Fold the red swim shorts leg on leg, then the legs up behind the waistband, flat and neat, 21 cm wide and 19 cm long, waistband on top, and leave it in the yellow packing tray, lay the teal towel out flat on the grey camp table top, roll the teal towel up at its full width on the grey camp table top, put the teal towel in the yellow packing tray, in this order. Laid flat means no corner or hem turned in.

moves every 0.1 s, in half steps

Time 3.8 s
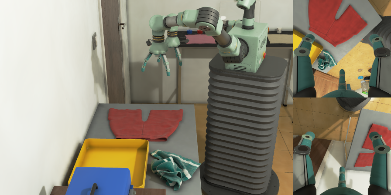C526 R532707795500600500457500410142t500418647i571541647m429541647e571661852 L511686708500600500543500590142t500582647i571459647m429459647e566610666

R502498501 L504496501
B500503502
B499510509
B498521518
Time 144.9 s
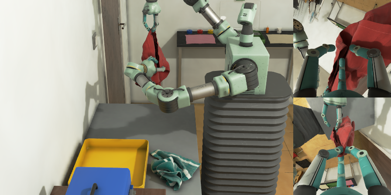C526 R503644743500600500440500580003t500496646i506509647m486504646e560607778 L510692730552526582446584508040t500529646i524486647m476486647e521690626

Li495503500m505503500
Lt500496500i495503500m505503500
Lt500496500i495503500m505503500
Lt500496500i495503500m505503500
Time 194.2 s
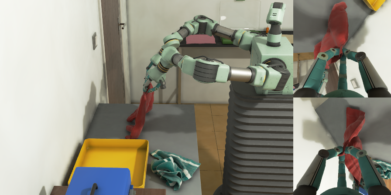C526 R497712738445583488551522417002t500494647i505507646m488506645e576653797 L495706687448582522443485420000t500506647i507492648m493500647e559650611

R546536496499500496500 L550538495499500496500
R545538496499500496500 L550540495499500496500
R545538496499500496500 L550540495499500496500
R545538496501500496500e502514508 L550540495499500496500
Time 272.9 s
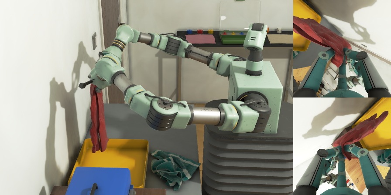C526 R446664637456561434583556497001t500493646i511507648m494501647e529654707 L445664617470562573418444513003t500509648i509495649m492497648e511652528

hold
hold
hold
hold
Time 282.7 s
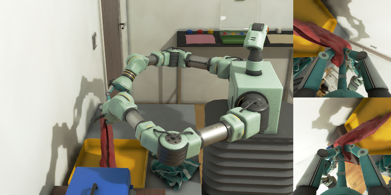C526 R455695622453559435580560497001t500493646i511507648m494501647e530672712 L454695602467560573421440513003t500509648i509495649m492497648e519673506

R472508503501500510500 L470506504501500510500
R470506504501500510500 L470506504501500510500
R470506504501500510500 L470506504501500510500
R470506504501502510500 L470506504503500510500
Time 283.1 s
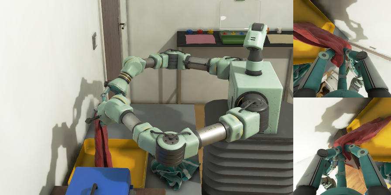C526 R449697623450557435576565498001t500493646i511507648m494501647e529674710 L448697603463557573425435513003t500509648i509495649m492497648e518675509

R472506503503502510500 L470504504503500510500
R472504503502502508500 L472504503501500510500
R472504503500500508500 L472504503501498510500
R472504505500500508500 L471504502500498508500
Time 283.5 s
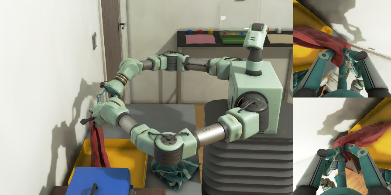C526 R443698624447555435573568498001t500493646i511507648m494501647e528676708 L442698604460554574428431512003t500509648i509495649m492497648e516677511

R472504503501500510500 L472504503500500508500
R472502503501500510500 L472502503501500510500
R474502503501500510500 L474502503501500510500
R476500504500500508500 L476500502500500508500
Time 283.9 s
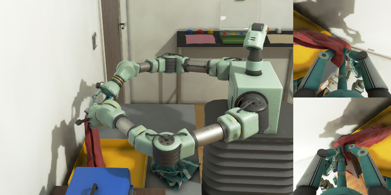C526 R438699624444552436569572499001t500493646i511507648m494501647e527678706 L436699604457552574432428512003t500509648i509495649m492497648e515679514

R482498503 L482500503502500506500
R488498501501500504500 L488498501
R494498502 L494498502
L500496500499498502500
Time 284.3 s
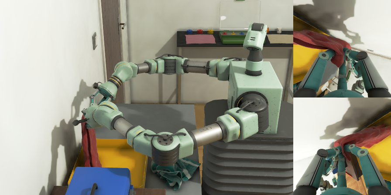C526 R435700624443551436567574499001t500493646i511507648m494501647e526679704 L433700604457551574433426511003t500509648i509495649m492497648e514680516

L502496501
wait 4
R504496501 L504496501
hold
L506496500
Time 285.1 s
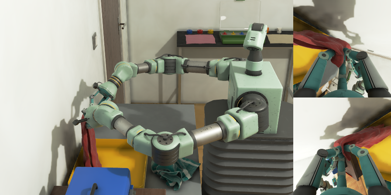C526 R435700624443551436567574499001t500493646i511507648m494501647e526679704 L433700605456551574434426512003t500509648i509495649m492497648e514679516

R506496500
L504496501
R504496501
hold
hold
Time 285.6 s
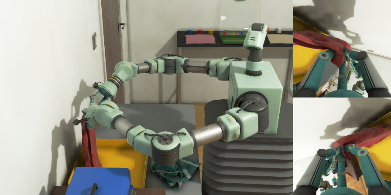C526 R435700625443551436567574499001t500493646i511507648m494501647e526679704 L434700605456551574434426512003t500509648i509495649m492497648e514679516

hold
R506494500 L506492500500502500500
R510490499499502498500 L510488499499502498500
R516484500499504496500 L514482498501504496500
R520478499498506494500 L516478500500504492500
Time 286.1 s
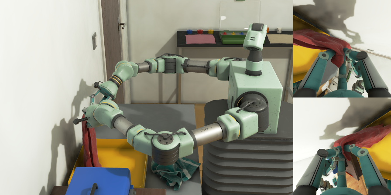C526 R436699624443552436568573498001t500493646i511507648m494501647e526678705 L434698605457551574433427512003t500509648i509495649m492497648e514678516

R524474498498506492500 L518476499499506490500
R526474497497506490500 L521472501497506490500
R529474498499506488500 L523474500497506490500
R529476498499506488500 L525476500499506490500
